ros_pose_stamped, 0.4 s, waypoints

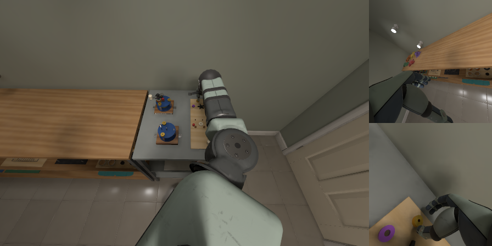R 427 -706 49, -1 0 -100, 57 -82 0, 36, tips 12 15 104, 20 63 105, 5 64 106, -8 34 55. L 511 275 423, 0 0 -100, -100 0 0, 81, tips 13 10 103, 18 -89 104, 3 -89 105, -11 -90 102. Base. Head -54 55. Camera 96 -61 733, 33 -46 -82, -81 -59 0
right_pose: {position: {x: 0.4273, y: -0.7057, z: 0.0489}, orientation: {x: -0.955, y: -0.298, z: 0.003, w: 0.000}}
right_gripper: {position: 0.0362}
right_thumb: {thumb_x: 0.0120, thumb_y: 0.0148, thumb_z: 0.1044}
right_index: {index_x: 0.0201, index_y: 0.0635, index_z: 0.1052}
right_middle: {middle_x: 0.0052, middle_y: 0.0638, middle_z: 0.1056}
right_ring: {ring_x: -0.0083, ring_y: 0.0337, ring_z: 0.0552}
left_pose: {position: {x: 0.5107, y: 0.2750, z: 0.4228}, orientation: {x: -0.707, y: 0.707, z: 0.001, w: 0.000}}
left_gripper: {position: 0.0806}
left_thumb: {thumb_x: 0.0126, thumb_y: 0.0103, thumb_z: 0.1033}
left_index: {index_x: 0.0177, index_y: -0.0890, index_z: 0.1043}
left_middle: {middle_x: 0.0034, middle_y: -0.0895, middle_z: 0.1053}
left_ring: {ring_x: -0.0106, ring_y: -0.0901, ring_z: 0.1021}
base: {forward: 0.0000, left: 0.0000, turn_left: 0.000}
head: {pan: -0.945, tilt: 0.961}

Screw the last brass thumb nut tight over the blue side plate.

right_pose: {position: {x: 0.4272, y: -0.7028, z: 0.0223}, orientation: {x: -0.954, y: -0.298, z: 0.001, w: 0.001}}
right_gripper: {position: 0.0363}
right_thumb: {thumb_x: 0.0121, thumb_y: 0.0146, thumb_z: 0.1045}
right_index: {index_x: 0.0193, index_y: 0.0627, index_z: 0.1055}
right_ring: {ring_x: -0.0083, ring_y: 0.0337, ring_z: 0.0549}
left_pose: {position: {x: 0.5110, y: 0.2761, z: 0.4223}, orientation: {x: -0.707, y: 0.707, z: 0.001, w: 0.000}}
base: {forward: 0.0000, left: -0.0001, turn_left: 0.000}
